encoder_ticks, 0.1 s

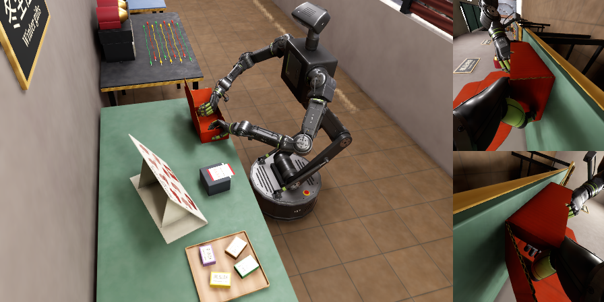R joints 41 41 -62 98 26 -22 -54, 588 -107 49, 93 -3 -36, -3 99 -15, 26, tips 15 24 125, 21 68 126, 4 63 124, -12 63 122, -28 67 110. L joints 37 41 -52 97 69 -30 -74, 559 106 37, 75 -11 -65, 5 99 -12, 15, tips 15 -31 124, 21 -60 125, 4 -60 124, -12 -59 122, -27 -60 109. Torso joints 380. Base. Camera 867 1430 1198, -20 -70 -68, -97 25 3
2518,2511,1337,3163,2348,1792,1437,26,15,24,125,21,68,126,4,63,124,-12,63,122,-28,67,110,2467,2516,1459,3149,2829,1712,1201,15,15,-31,124,21,-60,125,4,-60,124,-12,-59,122,-27,-60,109,380,0,0,2048

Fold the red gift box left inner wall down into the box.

2505,2503,1348,3155,2326,1796,1439,38,15,17,123,21,70,125,4,69,125,-12,70,122,-27,71,109,2452,2514,1454,3140,2818,1738,1179,13,14,-32,124,21,-60,125,4,-59,124,-12,-59,122,-27,-60,109,380,0,0,2048
